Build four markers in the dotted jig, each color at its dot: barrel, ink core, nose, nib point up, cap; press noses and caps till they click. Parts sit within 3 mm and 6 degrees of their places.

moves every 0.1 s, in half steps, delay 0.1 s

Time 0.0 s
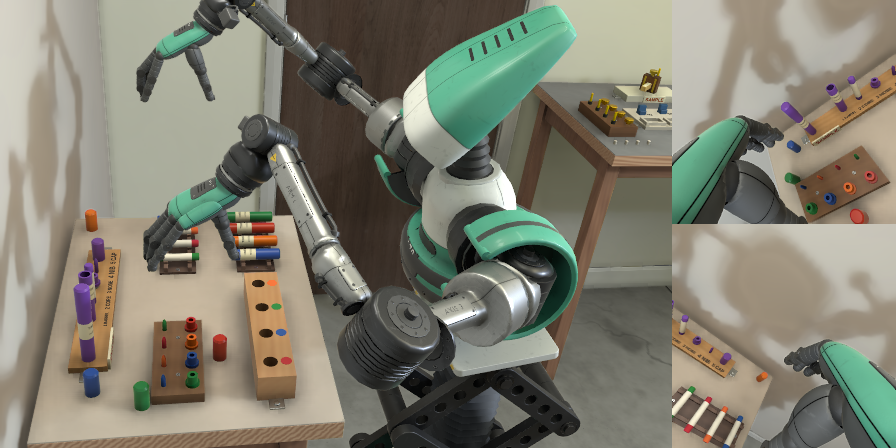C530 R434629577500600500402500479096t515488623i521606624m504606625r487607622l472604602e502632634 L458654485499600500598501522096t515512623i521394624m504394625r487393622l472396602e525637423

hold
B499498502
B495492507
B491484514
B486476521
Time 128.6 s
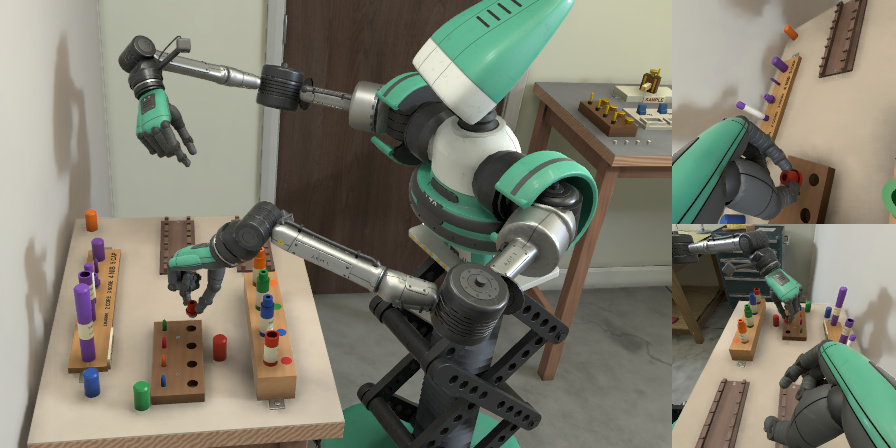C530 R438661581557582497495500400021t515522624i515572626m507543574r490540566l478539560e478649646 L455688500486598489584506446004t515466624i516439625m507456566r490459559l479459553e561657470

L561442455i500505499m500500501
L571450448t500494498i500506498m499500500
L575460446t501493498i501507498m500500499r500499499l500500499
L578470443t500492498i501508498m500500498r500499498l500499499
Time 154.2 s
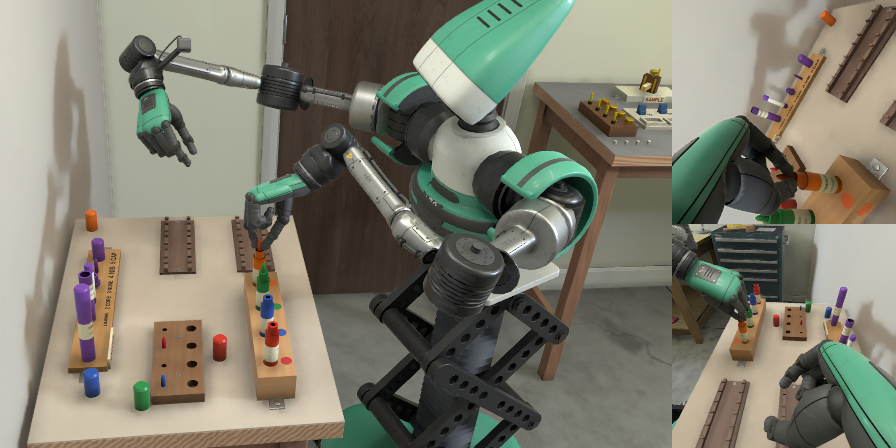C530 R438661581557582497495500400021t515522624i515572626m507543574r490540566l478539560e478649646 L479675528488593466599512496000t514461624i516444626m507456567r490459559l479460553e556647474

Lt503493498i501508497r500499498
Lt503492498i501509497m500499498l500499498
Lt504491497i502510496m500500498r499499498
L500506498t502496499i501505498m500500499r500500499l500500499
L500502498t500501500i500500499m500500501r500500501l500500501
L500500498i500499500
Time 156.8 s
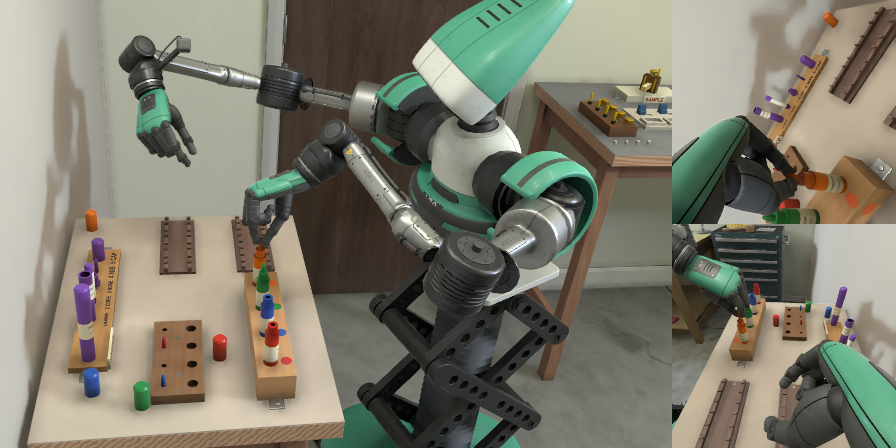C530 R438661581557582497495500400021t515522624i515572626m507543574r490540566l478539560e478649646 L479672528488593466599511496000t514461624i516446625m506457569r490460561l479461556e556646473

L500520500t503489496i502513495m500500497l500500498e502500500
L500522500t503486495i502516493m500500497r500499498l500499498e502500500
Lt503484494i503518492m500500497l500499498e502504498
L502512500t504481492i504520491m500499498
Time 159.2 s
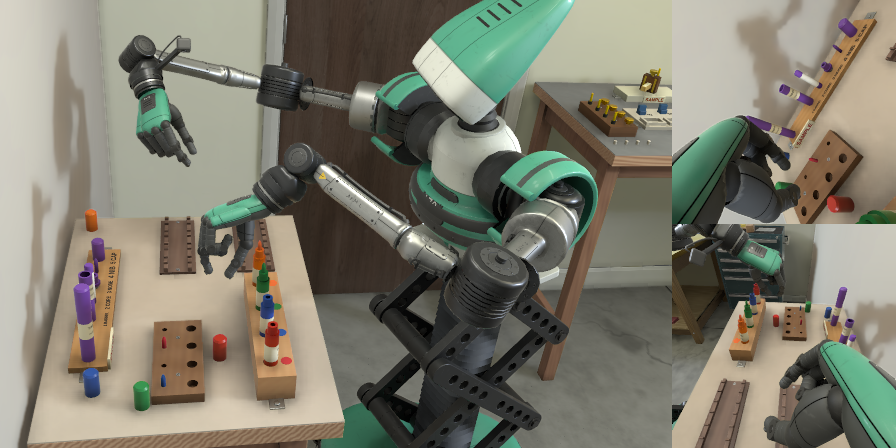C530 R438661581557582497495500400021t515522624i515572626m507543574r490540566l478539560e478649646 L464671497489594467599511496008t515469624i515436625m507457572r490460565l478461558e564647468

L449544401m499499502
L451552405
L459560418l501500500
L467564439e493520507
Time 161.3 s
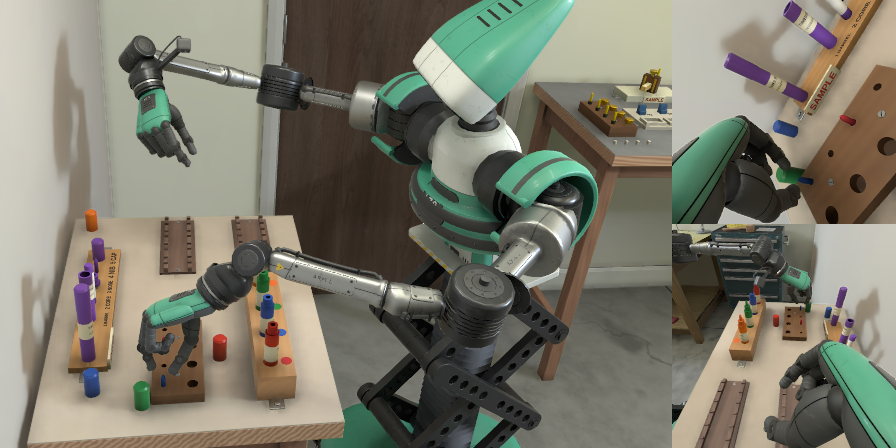C530 R438661581557582497495500400021t515522624i515572626m507543574r490540566l478539560e478649646 L449694467488593466599511496008t515469624i515436625m506456574r490460566l479461560e562657470

L502526500t501496499i501503499m500500499
L502516500t500499500i500501500m501500500
Li500501500
Lt500497499i500504499m500500499r500500499l500500499
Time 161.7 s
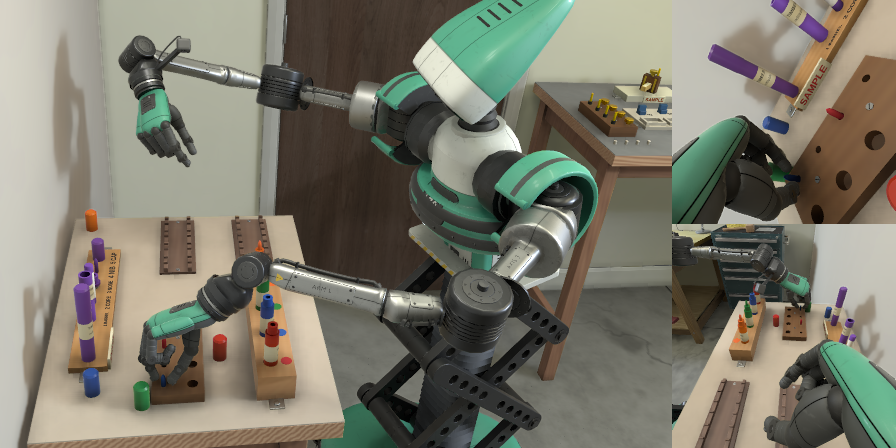C530 R438661580557582497495500400021t515522624i515572626m507543574r490540566l478539560e478649646 L449699467488593466599511496004t515467624i516439625m506456574r490460566l479461560e562659470

L500500500t500497500i500502500m499500500r500501500l500500501
Li500503501l500500501
Li500501501m500500501r500500501l500500501
Lt500498501i500504501
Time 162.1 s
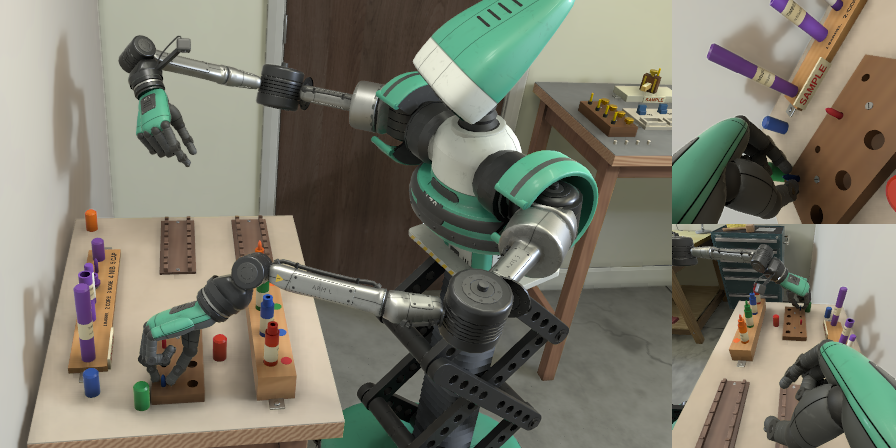C530 R438661580557582497495500400021t515522624i515572626m507543574r490540566l478539560e478649646 L449699467488593466599511496000t515464624i516441626m506456574r490460566l479461560e562659470

Lt500497501i501505500
Lt500496500i501506500
Lt500498499i501504499l500500499
Lt501494497i501508497m500500499r500500499
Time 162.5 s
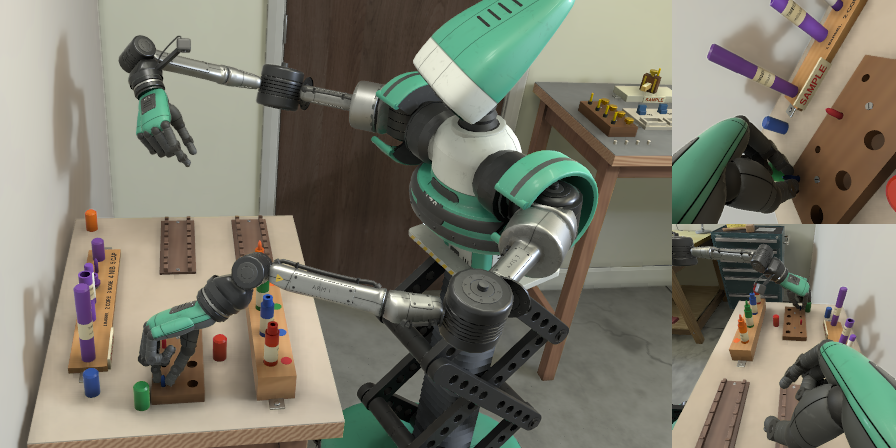C530 R438661581557582497495500400021t515522624i515572626m507543574r490540566l478539560e478649646 L449699467488593466599511496000t515463625i516444627m506456574r490460566l479461560e562659470

Lt501490496i502511495m500500497r500500497l501500497
Lt501488496i501508496
L502498500t501491498i500504498m500500497r500500497l501500497
L502494500t501494499i500503499m500500497r500500497l500500497
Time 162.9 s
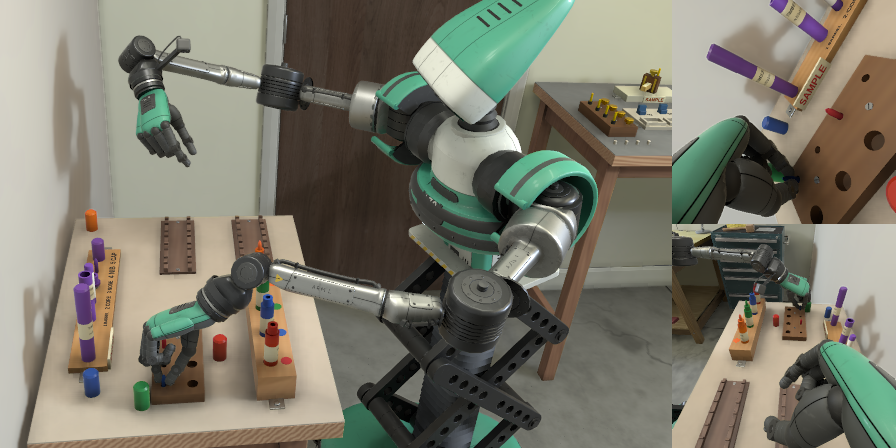C530 R438661580557582497495500400021t515522624i515572626m507543574r490540566l478539560e478649646 L449699467488593466599511496000t515463624i516446626m506456571r490460563l479461557e562659470

L500488500i501505499m500500497r500500497
L500480500i501507498m500500497l500499498
L500468502m500500497r500499498
L504456504
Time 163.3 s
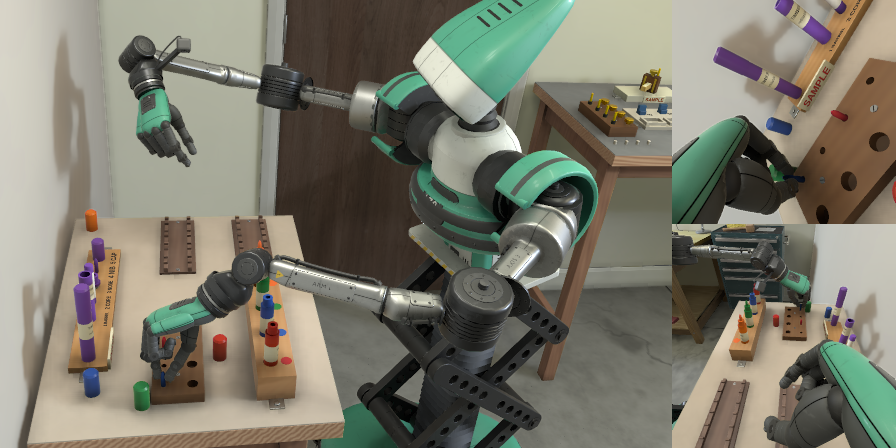C530 R438661580557582497495500400021t515522624i515572626m507543574r490540566l478539560e478649646 L449696467488593466599511496000t515463624i516445626m506456568r491460561l479460555e562659470

L509446507
L520434514
L533426525e519466486
L550426535e528466481
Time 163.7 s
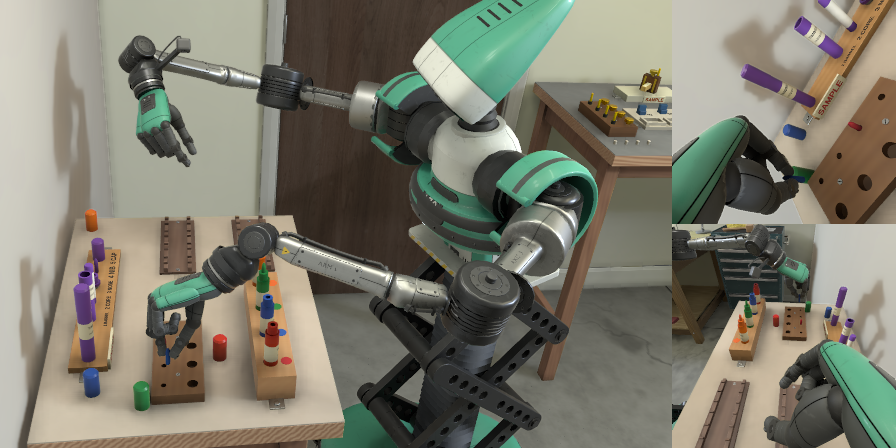C530 R438661580557582497495500400021t515522624i515572626m507543574r490540566l478539560e478649646 L452685469488593466599511496000t515463625i516445626m506456567r491459560l479460554e563655469

L563430543t501493498r499499499l500499499e538470478
L574440550t502492497i502508497m500499499
L579448556t502491497i502509497m500499498r499499498l500499498
L583462559t502490496i502510496m500499497r500499498
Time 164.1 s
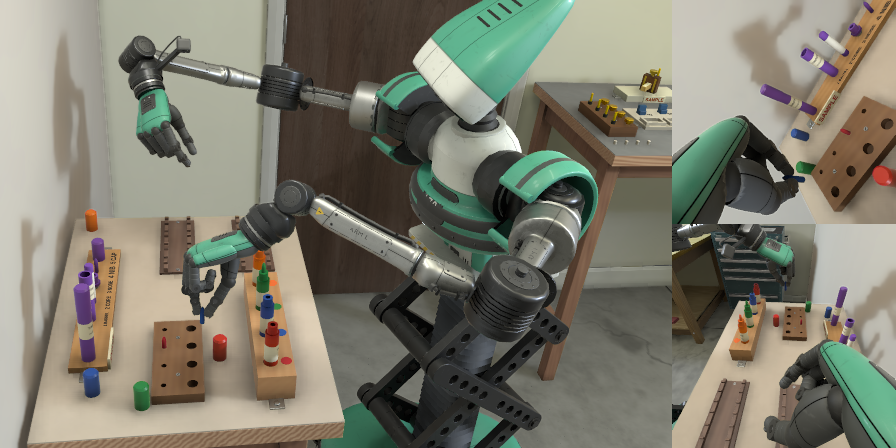C530 R438661580557582497495500400021t515522624i515572626m507543574r490540566l478539560e478649646 L464671478487593466599512496000t515463624i517445626m506456566r490459559l478459553e570649464

L583470559t501489496i501511495r500499498l500500498
L576480554i501512495r500499498
L565490545t502489497m500500499e527490491
L548504533i502511496e521492494
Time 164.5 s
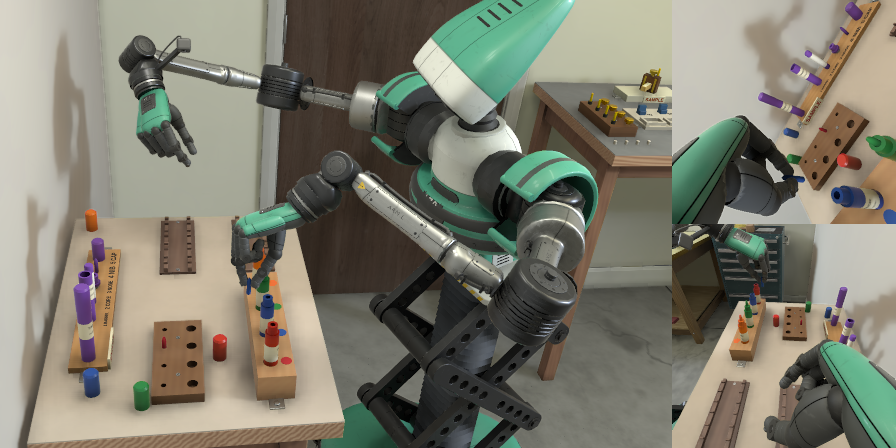C530 R438661581557582497495500400021t515522624i515572626m507543574r490540566l478539560e478649646 L480666490487593466599512496000t515462624i516446625m506455564r490457556l478459551e578647461

L533514523
L515512512
L505508506t501493498i501508498
Lt501496499i501505499m500500501r500500501l501500501
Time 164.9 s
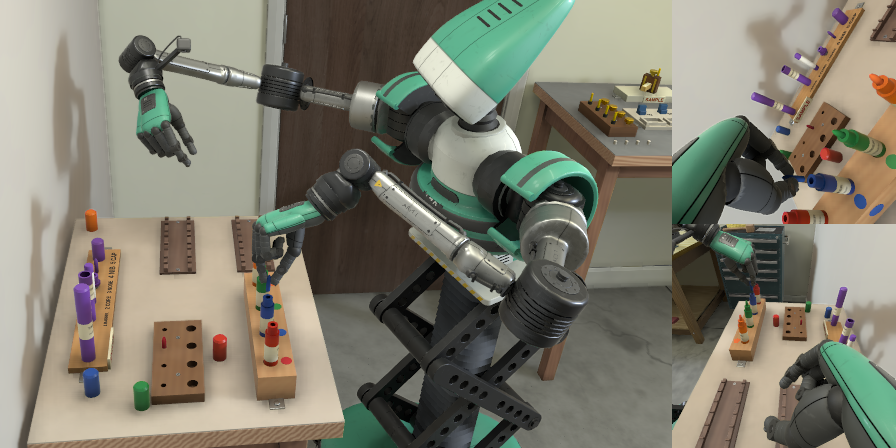C530 R438661580557582497495500400021t515522624i515572626m507543574r490540566l478539560e478649646 L486668494488593466599512496000t515462624i516445626m506455563r490457556l478459551e582647460

L500502500m500501502r500500502
Li501506498m500501503r500501502l501500502
Lt501495498r500501502l500501502
hold
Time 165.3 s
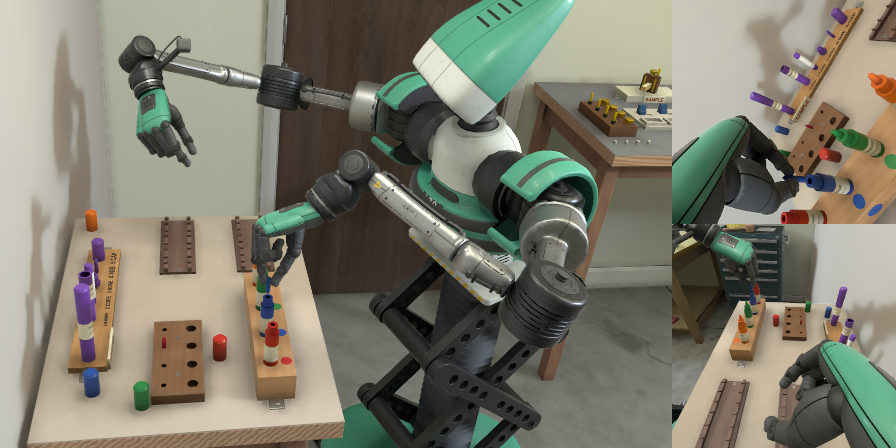C530 R438661580557582497495500400021t515522624i515572626m507543574r490540566l478539560e478649646 L486668494488593466599511496000t516463624i516445626m506456566r490458558l479459553e582647460

L500506500
L500512500
L502518500
L502518500
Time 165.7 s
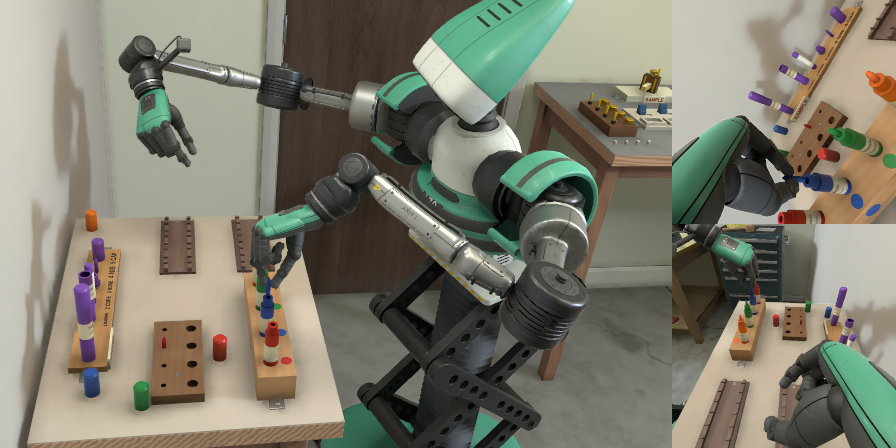C530 R438661581557582497495500400021t515522624i515572626m507543574r490540566l478539560e478649646 L486670494488593466599511496000t516463624i516445626m506456566r490458559l478460554e582648460

L502512500
hold
L500502500m500500501
Lt501493498i501507497
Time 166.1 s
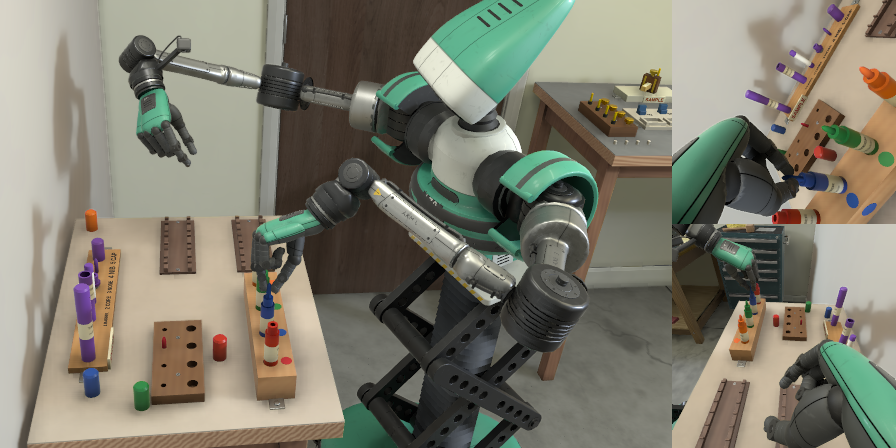C530 R438661581557582497495500400021t515522624i515572626m507543574r490540566l478539560e478649646 L486672494488593466599511496000t516463624i516445626m506456566r490458559l478460554e583649460

Lt501490497i501510496m500500499r500499499l501499499
L500510500496500498500t502484495i503516494
L498516502491500495500t503479492i504521491m500499498r500499498
L498522502t503479491i504522490m500499498l500499499
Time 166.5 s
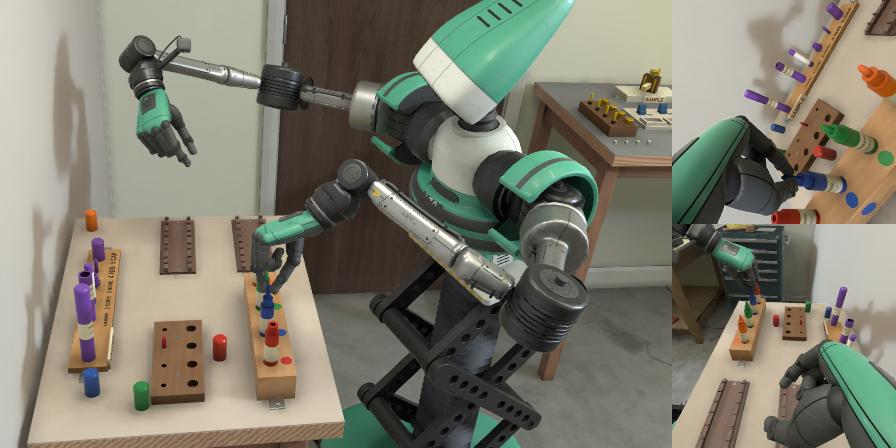C530 R438661581557582497495500400021t515522624i515572626m507543574r490540566l478539560e478649646 L486673494489593465599511496000t515461624i517445626m506456565r490458558l479459553e582649460

L498522502i504523489r500499498
L500520500t504480492m500500498l500500499
Ll500500499
hold
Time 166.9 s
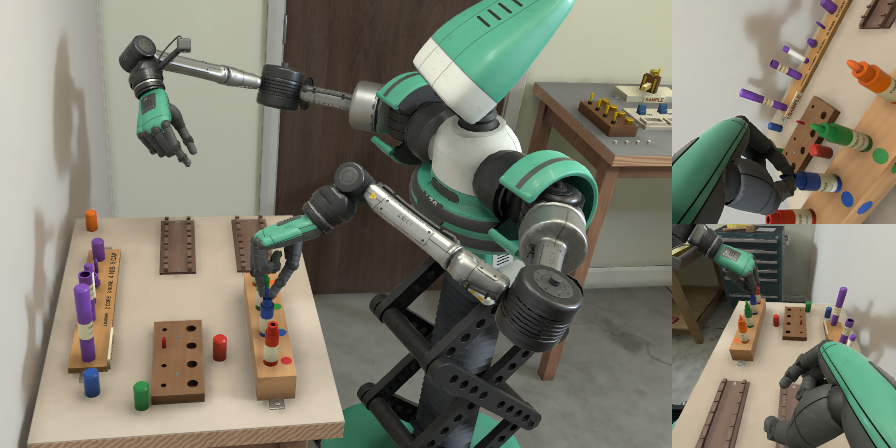C530 R438661581557582497495500400021t515522624i515572626m507543574r490540566l478539560e478649646 L486675494490592463599509495000t514460623i516446626m506455563r490457556l478458551e581649460

hold
L500504498t505482493i504520491
L500500498t504487495i503515494
L500498498t501496499i501505499
L500498498t499500500i500499500
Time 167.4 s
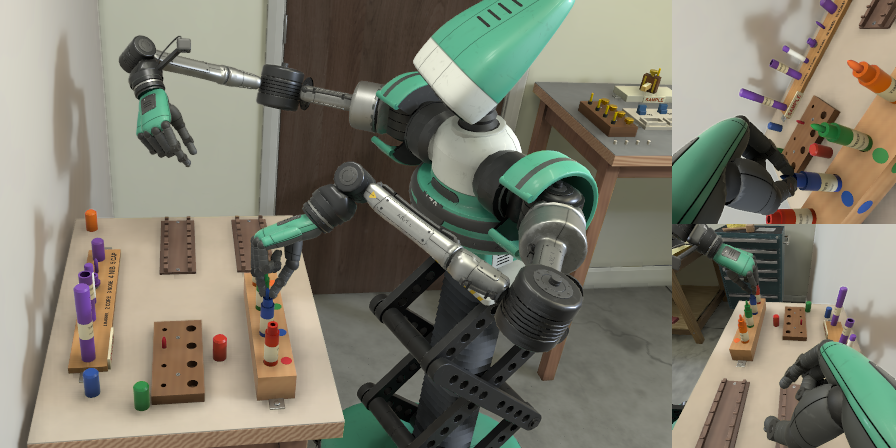C530 R438661581557582497495500400021t515522624i515572626m507543574r490540566l478539560e478649646 L486675494490592463599509495000t515461624i517446626m506455563r490457556l478458551e581649460

L500498498t499501500
L500494500t499501499i499499499
L502480500t500502499i500498499
L500464500i500499500
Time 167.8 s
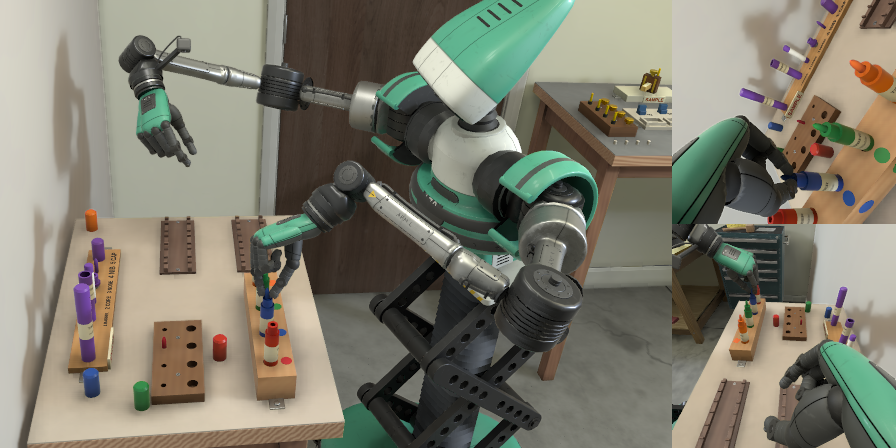C530 R438661580557582497495500400021t515522624i515572626m507543574r490540566l478539560e478649646 L486674494490592463600509496000t514463624i516443626m506455563r490457556l478458551e581649460

L488456499500498500500t501507501i499493500m500501503r500502502l500501502
L472456499500494502500t501506501i499494500m500500504r500502504l501502503
L447472496502490502500m500503506r500503504l501502506
L425488492502488502500m500501506r500501506e441486527
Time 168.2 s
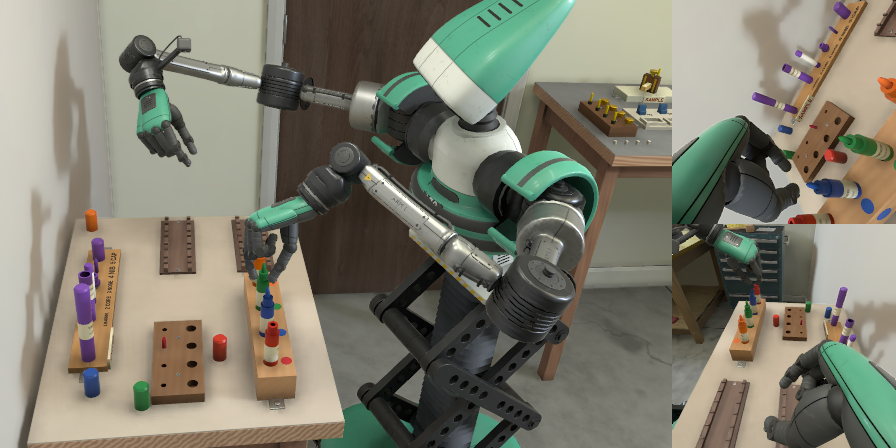C530 R438661581557582497495500400021t515522624i515572626m507543574r490540566l478539560e478649646 L482666494491592463600509498007t514469624i515438625m507456566r490459559l479460553e578646462

L408512490502488500500m500499504l500500503e433492533
L402528489500488502500m500499504r500500504l500500502
L404544490500488502500l500500502
L411556492500486504500m500500502r500500502
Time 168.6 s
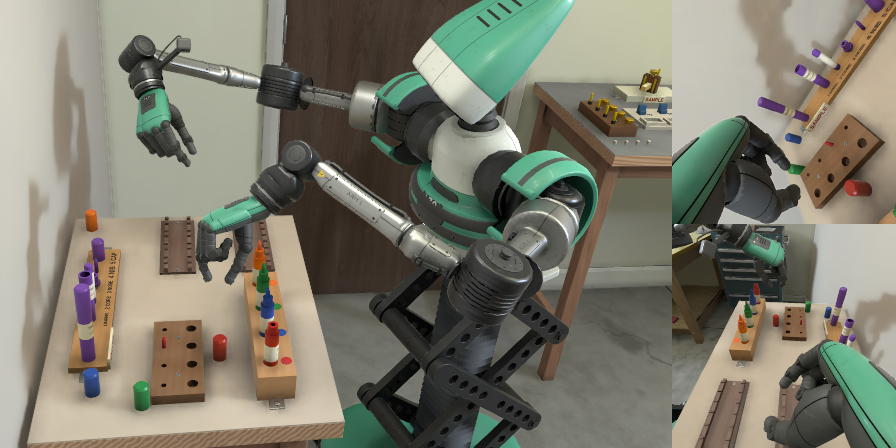C530 R438661581557582497495500400021t515522624i515572626m507543574r490540566l478539560e478649646 L461670491494593464599509508008t515470624i515436625m507456572r490460565l479460558e561646470

L419568491500486504500m500500502
L429576492500486504500
L447576494500488504500l500501501
L465570496500490504500e476524523
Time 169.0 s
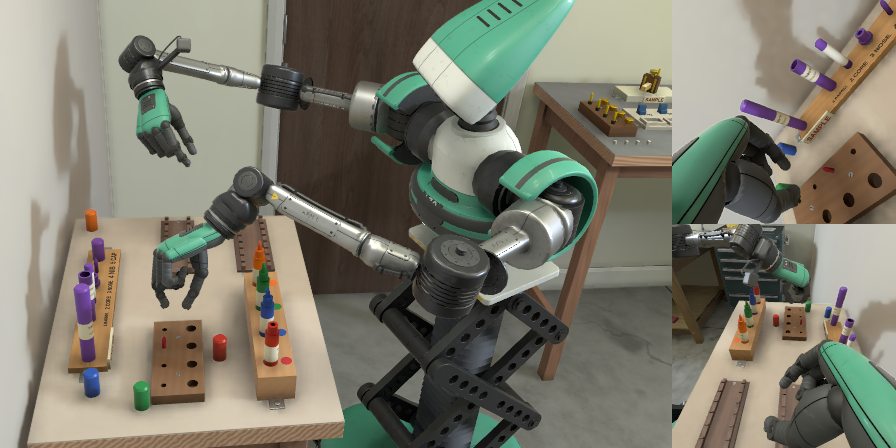C530 R438661581557582497495500400021t515522624i515572626m507543574r490540566l478539560e478649646 L447684489497593464598510518008t515470624i515436625m507457574r490460566l479461559e551652478

L482558498500494502500
L492544499500496502500
L498524500
L500508500
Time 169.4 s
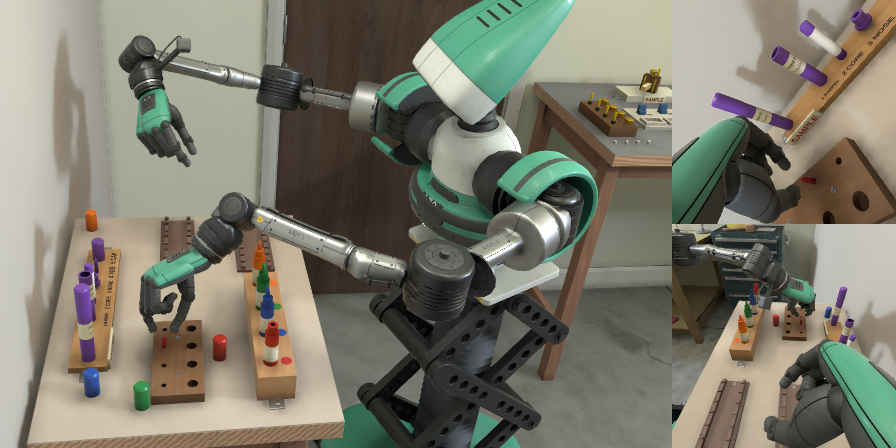C530 R438661580557582497495500400021t515522624i515572626m507543574r490540566l478539560e478649646 L444693489497593464597511521008t515470624i515436625m507457574r490460566l478461560e549654480

hold
hold
L500514500
L500528500t500498500i500503500
L502532500
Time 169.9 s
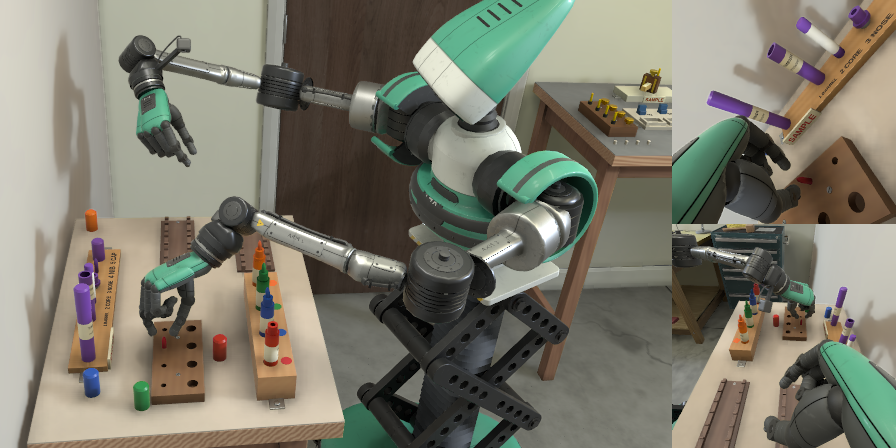C530 R438661581557582497495500400021t515522624i515572626m507543574r490540566l478539560e478649646 L444695489497593464597511521008t515470624i515436625m507457574r490460566l478461560e549655480

L500522500t501494498i501507498m500500498r500500498l501499498
Lt500498500i500502500m499500500r499500500l501500500
Lt500498499i500503499l500500499
Lt501495499i501505499m500500498r500500498l500500498
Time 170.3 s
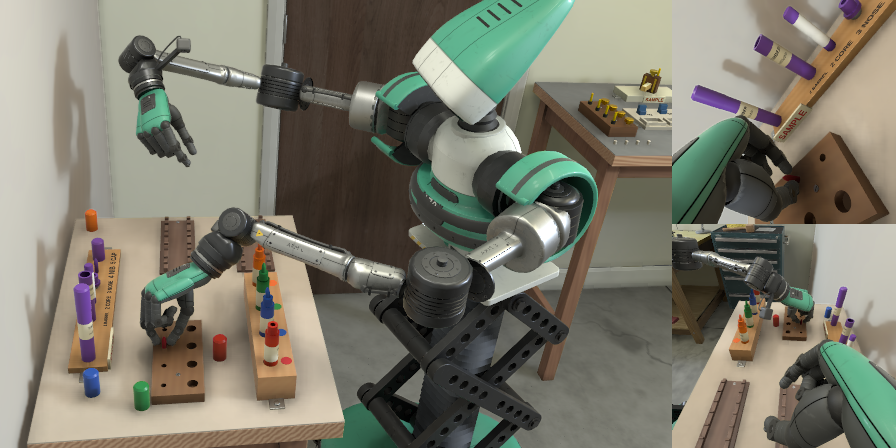C530 R438661581557582497495500400021t515522624i515572626m507543574r490540566l478539560e478649646 L444699489497593464597511521002t515466623i516441625m506457574r490460566l479461559e549658480

L502500500t500499501i500502501m500500501r500500501l500500501
Li500501501l500500501
Lt500502501i500499500m500500501r500500501
Lt500493498i501507497m500500498r500500498l500499498
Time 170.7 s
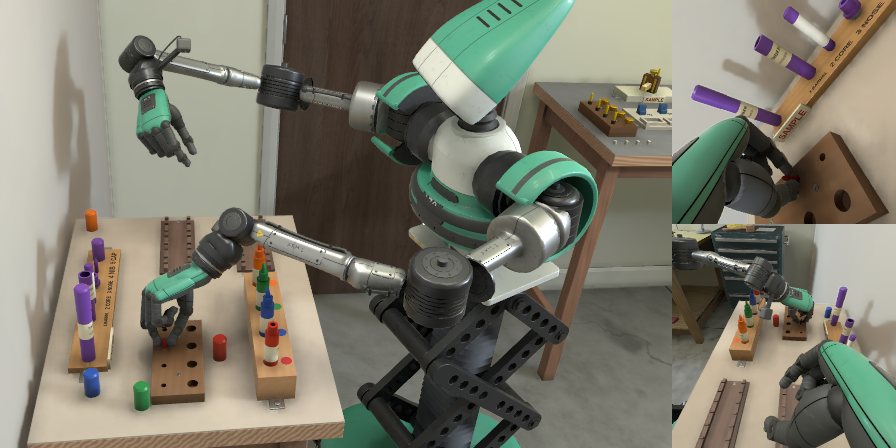C530 R438661581557582497495500400021t515522624i515572626m507543574r490540566l478539560e478649646 L444699489497593464597511521000t515465624i516443625m506457574r490460566l478461560e549658480

Lt501490497i502510497m500500497r500500497l501500497
Lt500501500i500497501m500500501r500500501l501500500
Lt500497500i500501500m500500501r500500501
Lt501493498i501505498m500500498r500499499l500500499
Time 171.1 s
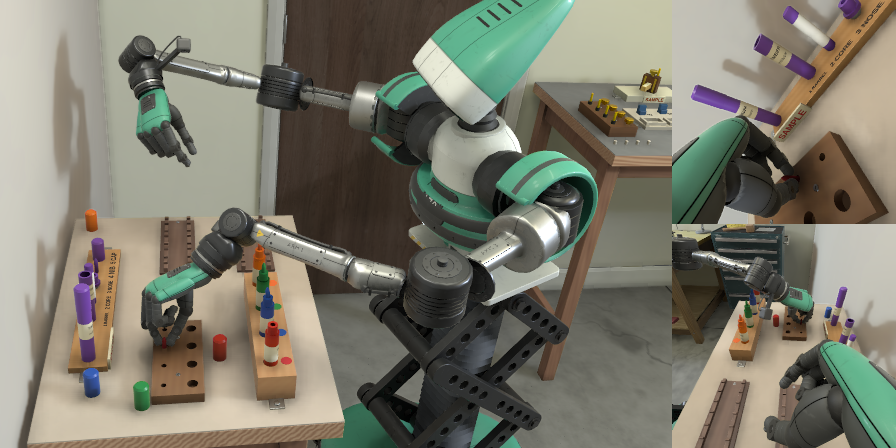C530 R438661581557582497495500400021t515522624i515572626m507543574r490540566l478539560e478649646 L444699489497593464597511521000t515464624i517444625m506457573r490460565l479461558e549658480

Lt501490497i501509496r500500497
Lm500500497r500500497l501500497
L500496500t501491497i501509497m500500497r500500497l501499498
L500492502m500500497r500500497l501499498
